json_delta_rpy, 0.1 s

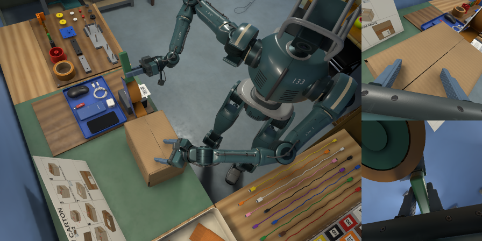R 392 -547 330, 87 -49 -1, 42 74 53, 22. L 548 -248 208, 16 -79 -59, -98 -19 0, 80. Base. Camera 936 -31 1268, -46 -19 -87, -55 83 11

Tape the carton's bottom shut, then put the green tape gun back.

{"right": {"position": {"x": 4.6, "y": 8.6, "z": 15.2}, "rotation": {"roll": -4.1, "pitch": 2.1, "yaw": -0.1}, "grip": 0.00}}
